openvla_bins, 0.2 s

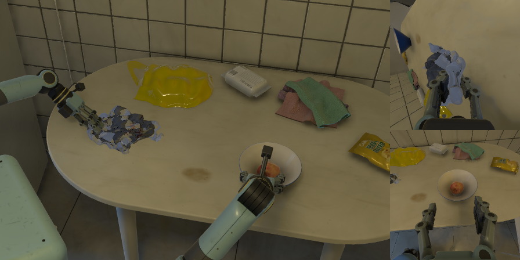R 181 129 1410, 19 -10 98, 97 18 -17, 79. L -325 -3 1755, 68 67 31, -67 40 62, 5. Camera 1234, 1 -73 -68

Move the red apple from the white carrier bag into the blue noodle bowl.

128 128 128 128 128 128 194 135 133 120 128 128 128 10
